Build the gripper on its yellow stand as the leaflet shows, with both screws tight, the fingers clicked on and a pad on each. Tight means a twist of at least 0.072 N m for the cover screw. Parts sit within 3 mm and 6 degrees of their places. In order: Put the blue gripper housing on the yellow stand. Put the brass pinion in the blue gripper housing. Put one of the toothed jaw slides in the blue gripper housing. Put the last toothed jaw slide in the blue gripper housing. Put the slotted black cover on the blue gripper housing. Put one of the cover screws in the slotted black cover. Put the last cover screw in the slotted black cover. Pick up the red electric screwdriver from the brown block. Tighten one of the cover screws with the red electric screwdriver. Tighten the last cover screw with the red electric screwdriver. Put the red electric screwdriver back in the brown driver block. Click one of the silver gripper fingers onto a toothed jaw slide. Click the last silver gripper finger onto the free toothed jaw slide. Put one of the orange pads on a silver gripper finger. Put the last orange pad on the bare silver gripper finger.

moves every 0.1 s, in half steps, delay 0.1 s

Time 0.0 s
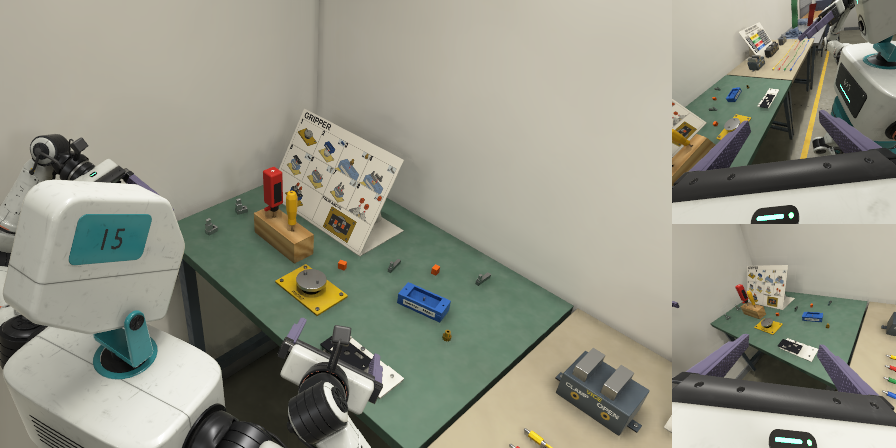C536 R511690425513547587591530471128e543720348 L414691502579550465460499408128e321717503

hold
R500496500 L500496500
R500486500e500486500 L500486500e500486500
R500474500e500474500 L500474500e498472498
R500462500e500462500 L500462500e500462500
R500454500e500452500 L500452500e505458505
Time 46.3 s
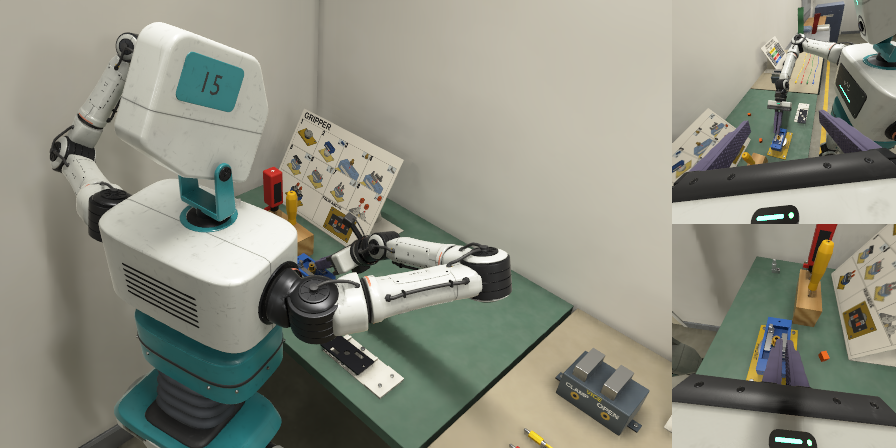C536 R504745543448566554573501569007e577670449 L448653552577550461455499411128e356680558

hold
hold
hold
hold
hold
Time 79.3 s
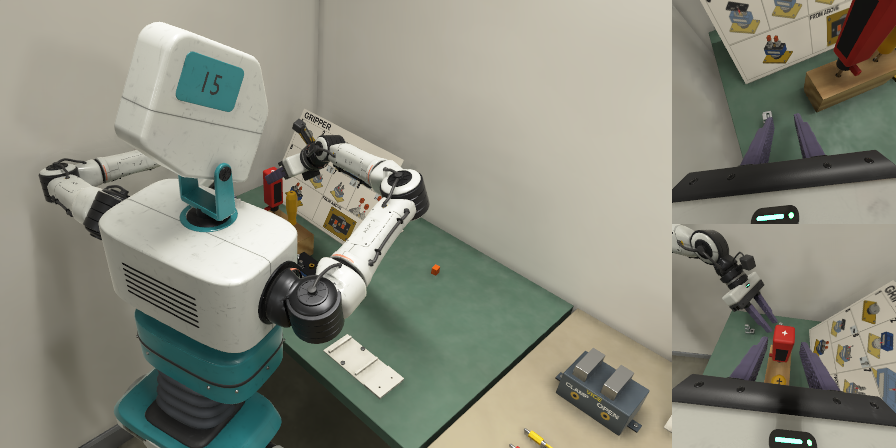C536 R474713597450565557575500566060e544658493 L439753623555579527545499411038e350695551

L497504530502492502500
L498502514
hold
L502500500500500500500
hold
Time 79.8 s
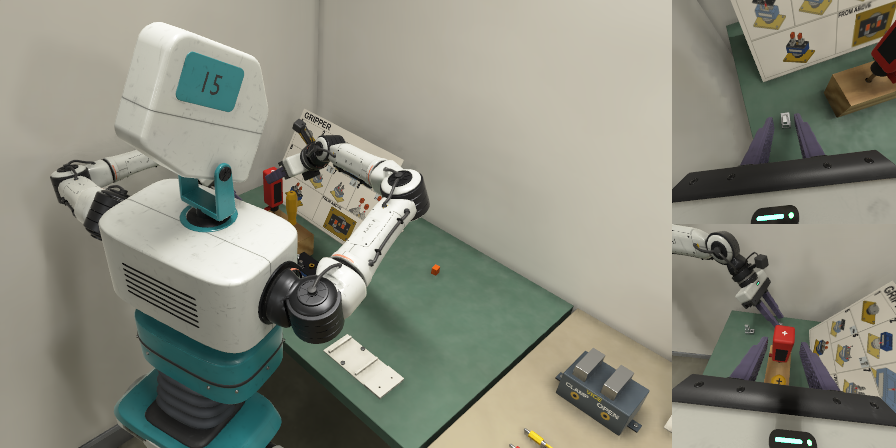C536 R474712597450565557575500566060e544658493 L438754630552580531550500414038e354697553

hold
R493510507
R486522514
R481530519
R478534523
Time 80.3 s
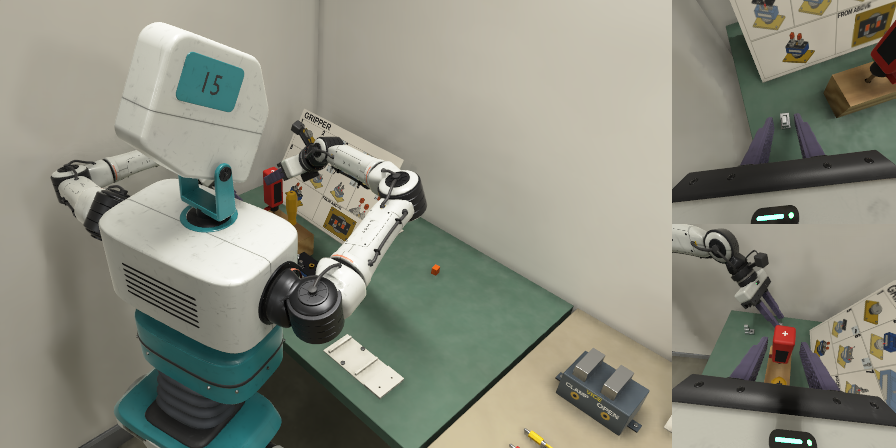C536 R472715599449565557575500566060e542660495 L439754630552580530550500414038e354697554

R480534523
R482530521
R485524518
R486520514
R490516513
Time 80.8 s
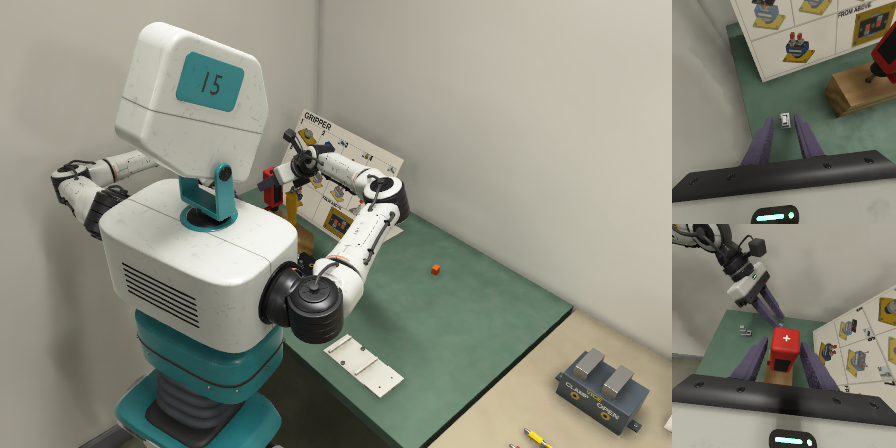C536 R467723604449565557575500566060e535667500 L439754630552580530550500414038e354697553

R492512509
R495506505
hold
hold
R500500500502500500460
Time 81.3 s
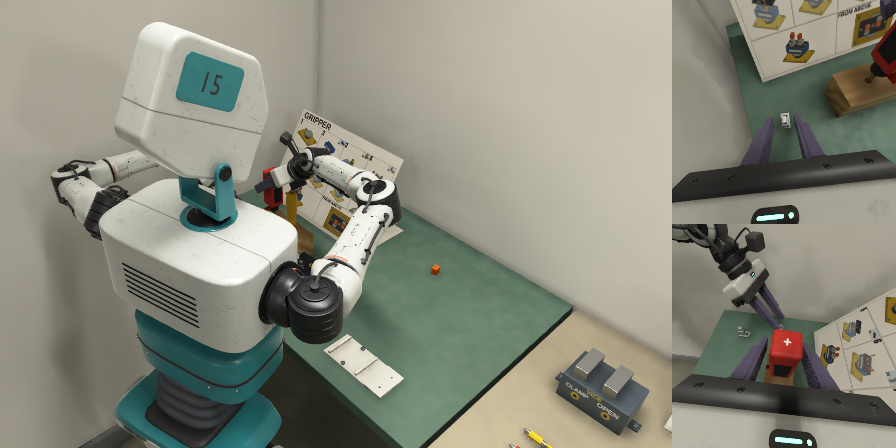C536 R465726606449565557575500566060e533670502 L439754630552580530550500414038e354697553

R502500500502500502460
R502500500500500502460
R500500500
R498500500500500498460
R498502500500500498490
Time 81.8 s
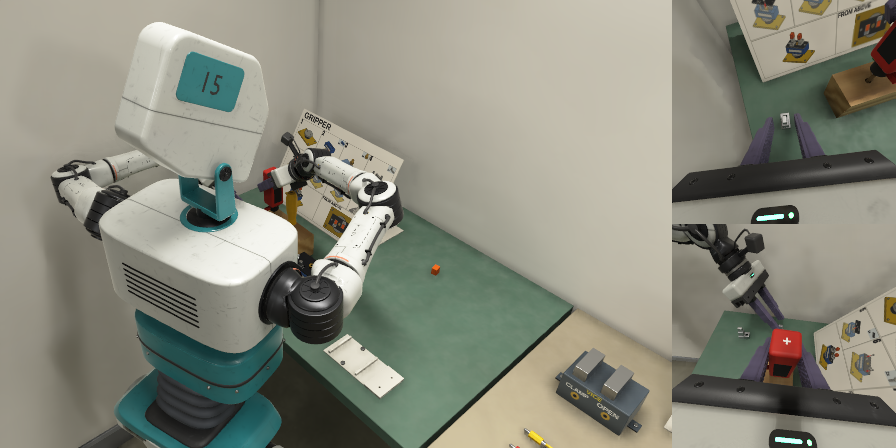C536 R465726606449564558575500566042e533670501 L439754630552580530550500414038e354697553

R500500500500500500490
R500500500500500500490
hold
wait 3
R500484500
R500464500
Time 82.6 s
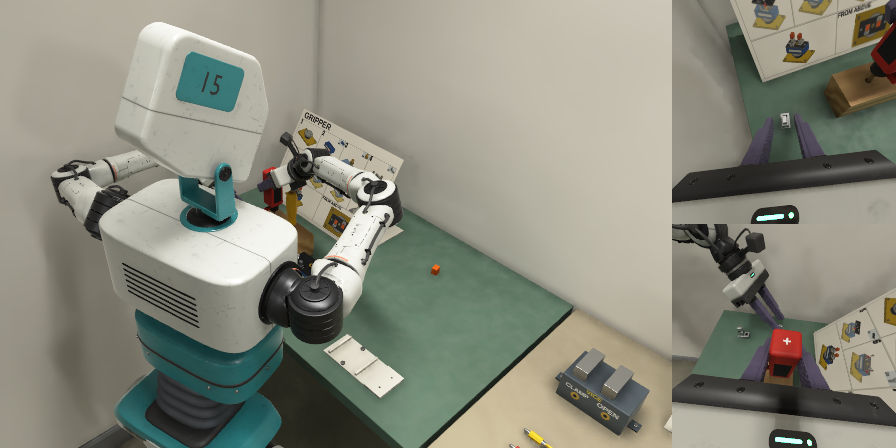C536 R465726606449564558575500566042e533670501 L439754630552580530550500414038e354697553

R500436500
R502418500e497452493
R502412498
R499414492500500500500
R501438460
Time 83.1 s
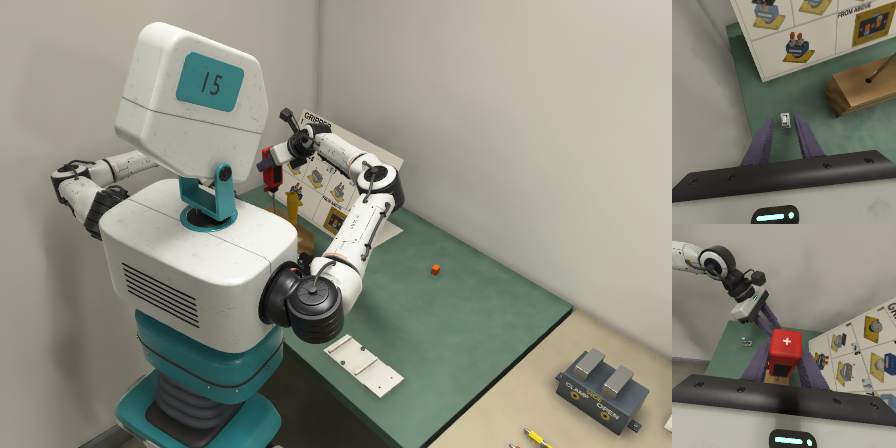C536 R465707606449564558575500566042e533660500 L439754630552580530550500414038e354697553

R503464421
R508484400 L500498498
R515492395
R529498397498498502500
R545498402
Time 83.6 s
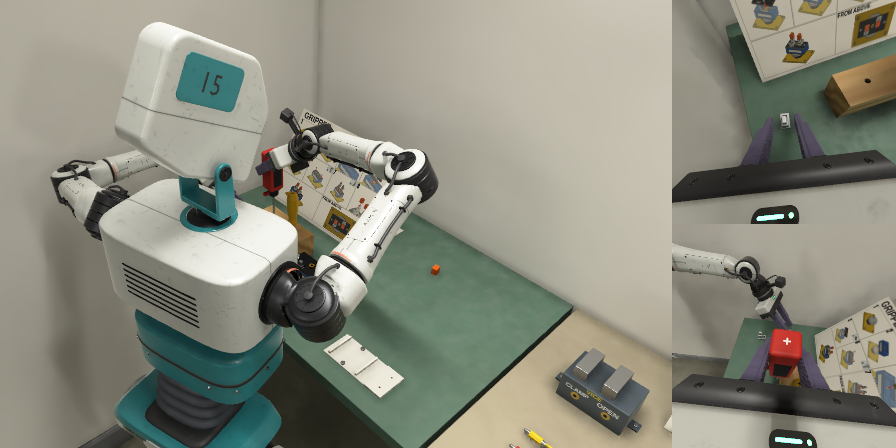C536 R468700583450564558575499566042e544644487 L439754630552580530550500414038e354697553

R557498410498498500500
R565496415e564498417
R570498418498498500500e563510413
R574498421e562524409
R577498426e558536408
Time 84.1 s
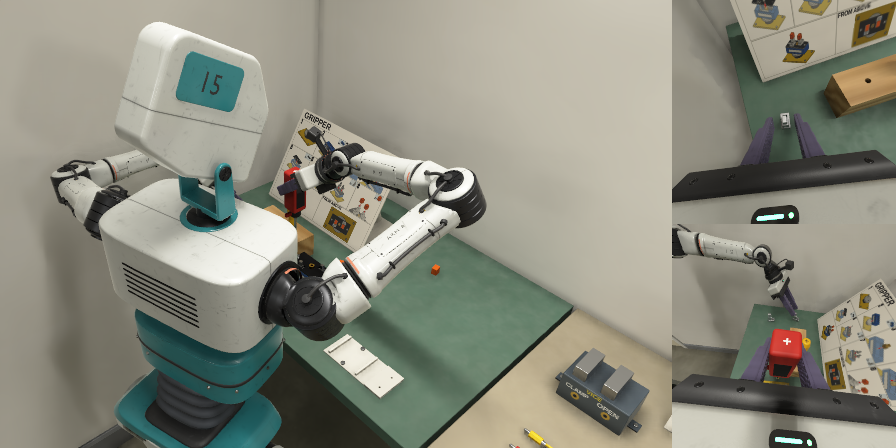C536 R485699559449564557575500566042e562640464 L439754630552580530550500414038e354697553

R577498428500496500500e550540407
R572498435
R562500445
R547500461
R532500477
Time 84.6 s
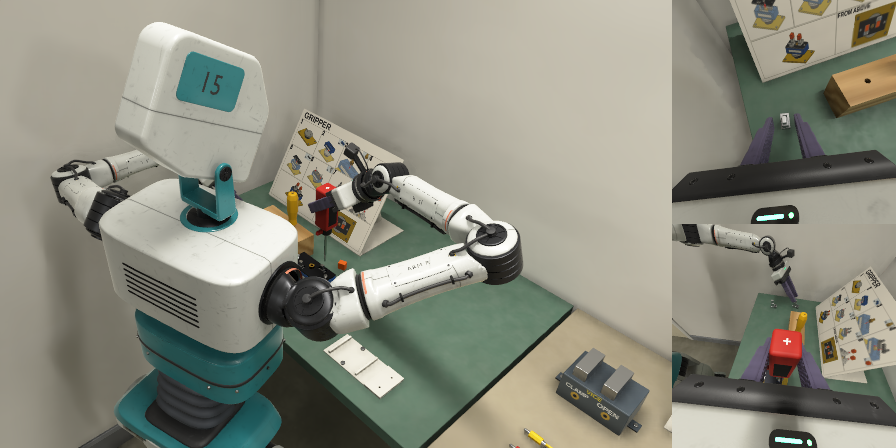C536 R503698542448564557574500568042e574650439 L439754630552580530550500414038e354697553

R516500488
hold
hold
R502498500
R500500500
R492510497
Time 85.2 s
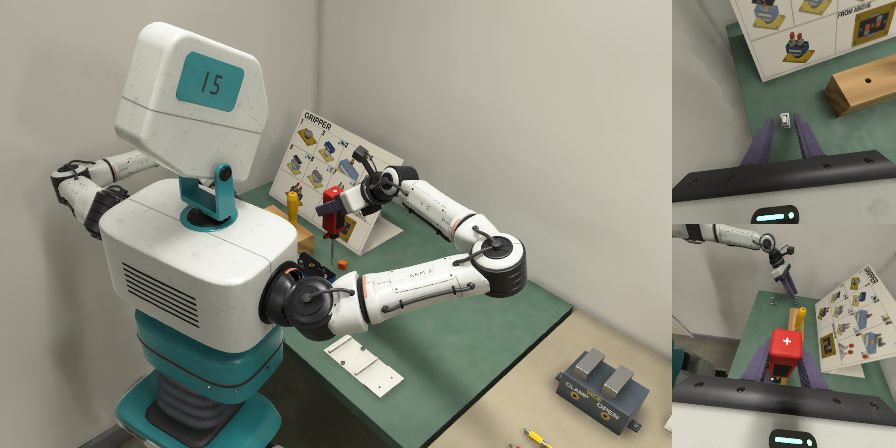C536 R507698540448564557574500568042e576653434 L439754630552580530550500414038e354697553

R485520493
R483524493
R487522494
R492518497
R498512498
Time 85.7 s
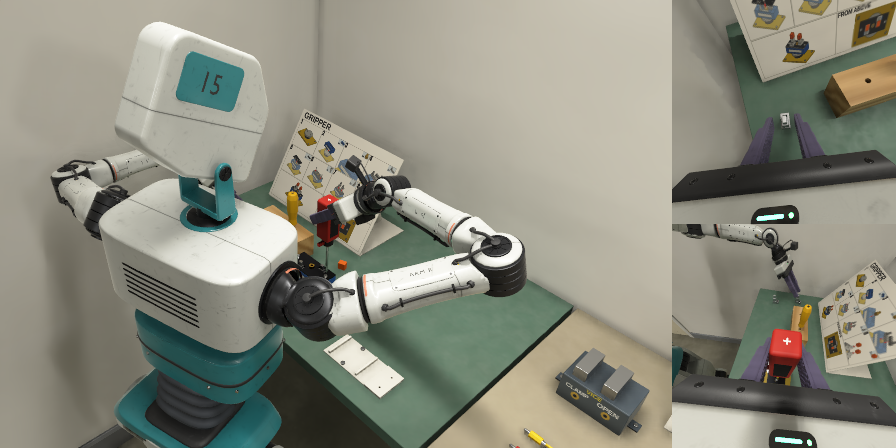C536 R503704538448564557574500568042e576653435 L439754630552580530550500414038e354697553

hold
hold
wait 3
R500496502
hold
hold
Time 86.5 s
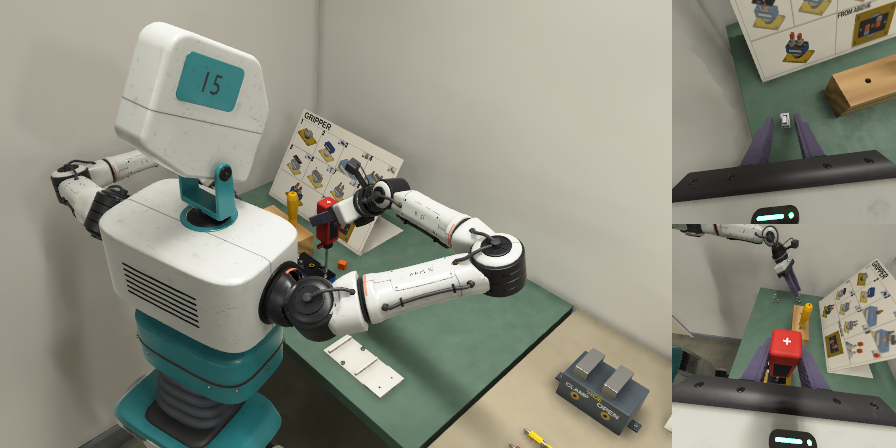C536 R503705539448564557574500568042e576654436 L439754630552580530550500414038e354697553

hold
R500502498
R500508498
R500512500
R500512500
R500514500
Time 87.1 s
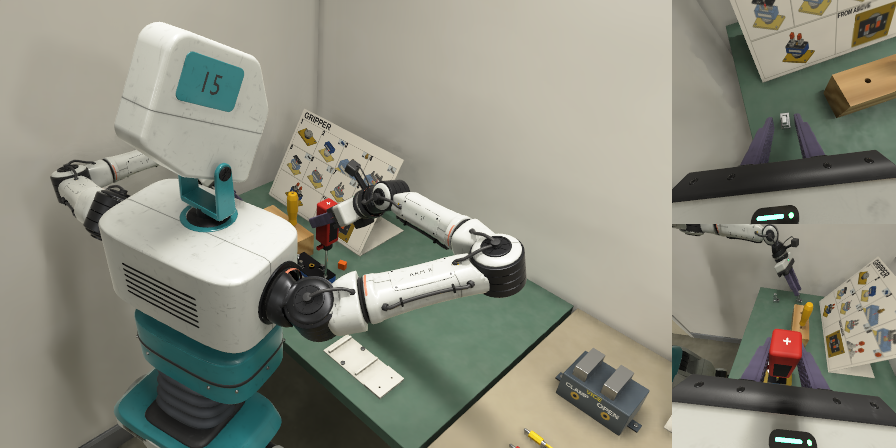C536 R503706538448564556574501568042e576654436 L439754630552580530550500414038e354697553

R500516500
hold
hold
hold
hold
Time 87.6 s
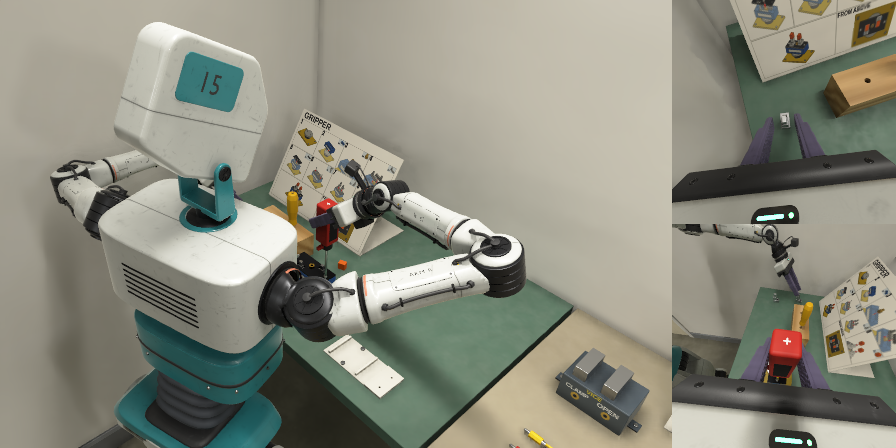C536 R503706538448564557574500568042e576654436 L438754630552580531550500414038e354697553

hold
hold
R500516500
hold
hold
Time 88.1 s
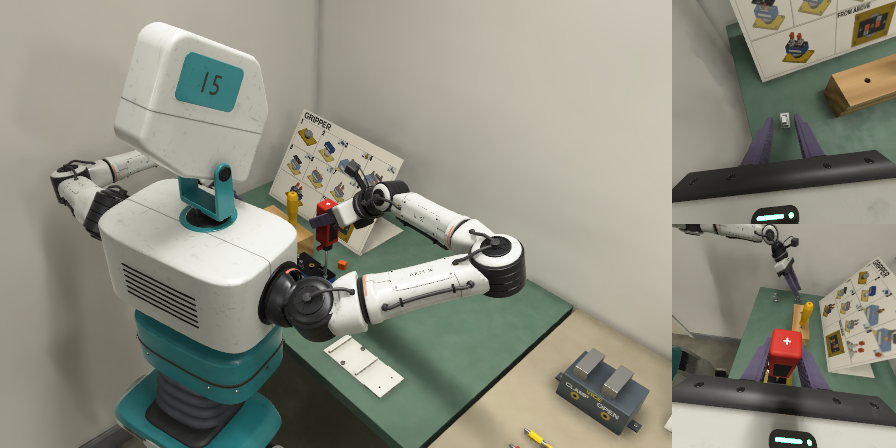C536 R503706538448564557574500568042e576654436 L438754630552580530550500414038e354697553

hold
hold
hold
hold
hold
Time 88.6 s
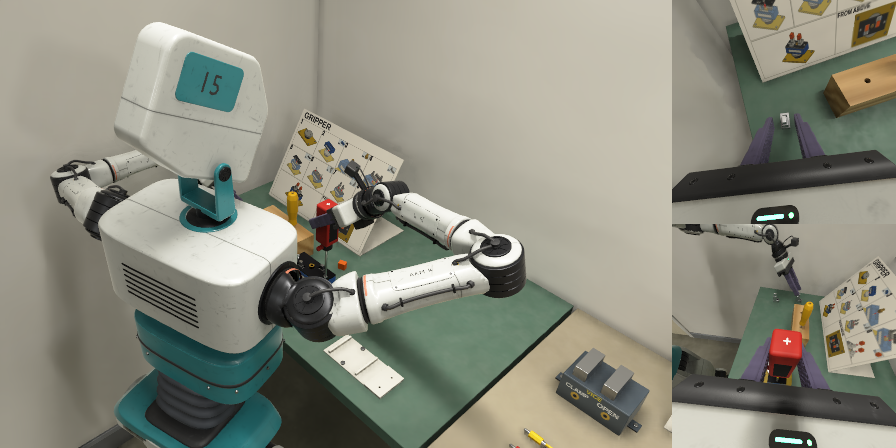C536 R503707538448564557574500568042e576654436 L439754630552580530550500414038e354697553

R500514500
R500516500
hold
hold
hold
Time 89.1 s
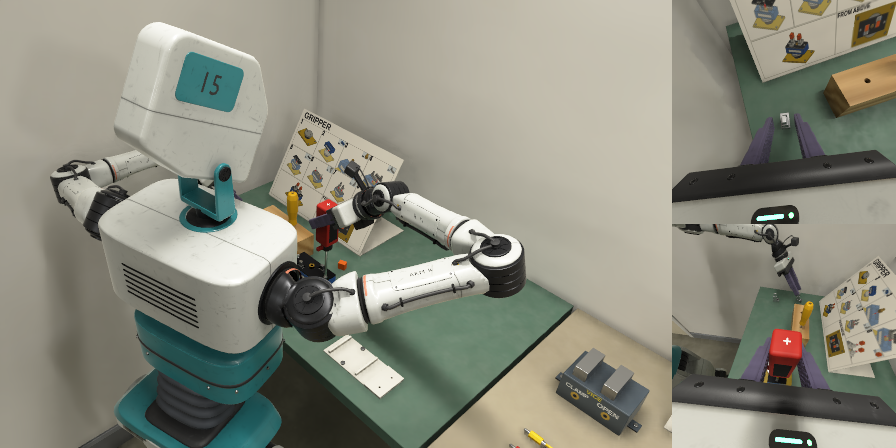C536 R503707538448564557574500568042e576654436 L438754630552580531550500414038e354697553

hold
hold
hold
hold
R500516500
